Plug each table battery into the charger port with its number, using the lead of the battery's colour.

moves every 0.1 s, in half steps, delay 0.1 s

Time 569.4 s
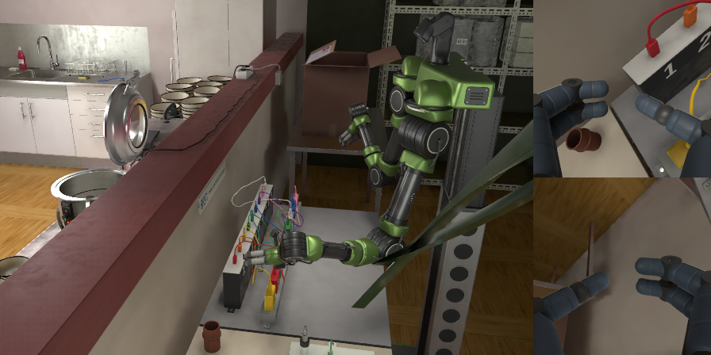C523 R599700834465588531424493436025t500478630i512521631m488520631e628703741 L488719592421548539561549562025t500521630i512479630m488479630e597704595

hold
L520484498500494507500
L544466496499488513500
L573444492501482519500
L591428489501480522500
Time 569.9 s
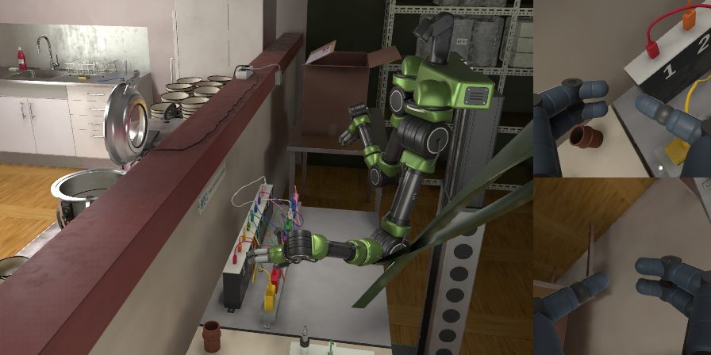C523 R599700834465588531424493436025t500478630i512521631m488520631e628703741 L493715592417544535555553565025t500521630i512479630m488479630e604706597

L602420488501480522500
L604418487500480520500
L592428488500484517500
L575440488499486513500
L549462492
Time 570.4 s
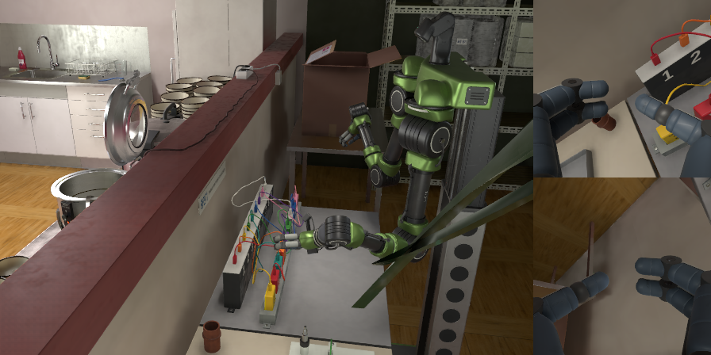C523 R599700834465588531424493436025t500478630i512521631m488520631e628703741 L512699589408532523539559571025t500521630i512479630m488479630e622707607

hold
L509494499501500502500
hold
hold
hold
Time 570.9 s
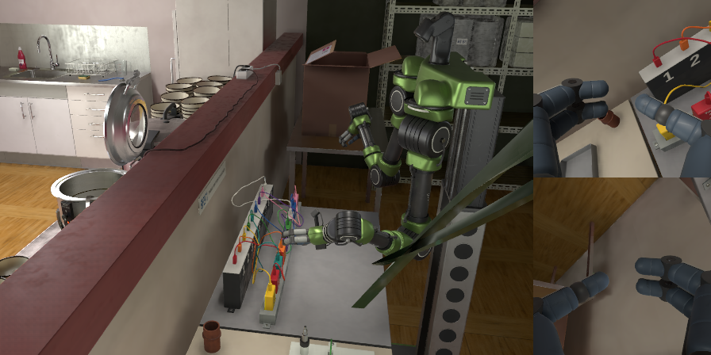C523 R599700834465588531424493436025t500478630i512521631m488520631e628703741 L515697589407531522537559572025t500521630i512479630m488479630e624707608

hold
hold
L503500498
hold
hold
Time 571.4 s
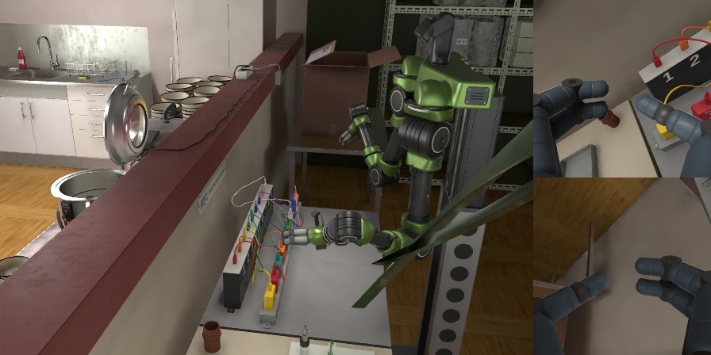C523 R599700834465588531424493436025t500478630i512521631m488520631e628703741 L515697589407531522537559572025t500521630i512479630m488479630e624707608

hold
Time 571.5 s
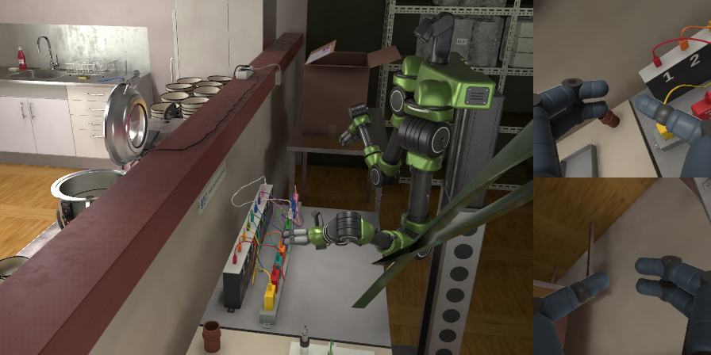C523 R599700834465588531424493436025t500478630i512521631m488520631e628703741 L515697589407531522537559572025t500521630i512479630m488479630e624707608

L503498498
done
